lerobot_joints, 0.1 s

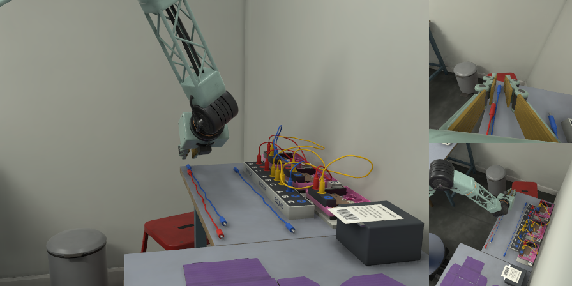R joints -28 53 97 94 53 35, 731 682 60, -7 86 -50, 100 8 0, 21. Torso joints 36. Base. Camera 550 -659 385, 19 96 -21, 98 -19 0
{"j1.pos": -28.3, "j2.pos": 53.5, "j3.pos": 96.5, "j4.pos": 93.6, "j5.pos": 52.5, "j6.pos": 35.4, "grip.pos": 12, "t1.pos": 36.0, "forward.pos": 0.0, "left.pos": 0.0, "turn_left.pos": 0.0}

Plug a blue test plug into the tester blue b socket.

{"j1.pos": -28.6, "j2.pos": 54.2, "j3.pos": 97.4, "j4.pos": 96.5, "j5.pos": 51.8, "j6.pos": 33.3, "grip.pos": 12, "t1.pos": 35.9, "forward.pos": -0.1, "left.pos": 0.1, "turn_left.pos": 0.0}
